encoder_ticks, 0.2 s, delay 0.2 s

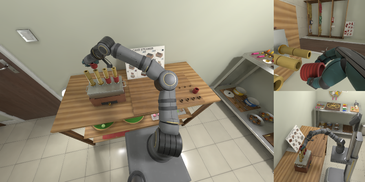R joints 21 60 102 75 -68 53 -51, 548 317 367, 67 11 -73, -15 99 1, 36, tips 13 14 104, 20 62 106, 5 63 105. Torso joints 564. Base. Camera 14 144 709, 61 -13 -79, -20 -98 0
2286,2732,3210,2896,1277,2656,1467,36,13,14,104,20,62,106,5,63,105,564,0,0,2048

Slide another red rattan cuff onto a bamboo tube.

2268,2731,3208,2869,1297,2691,1463,21,13,21,104,19,60,105,5,59,104,564,0,0,2048
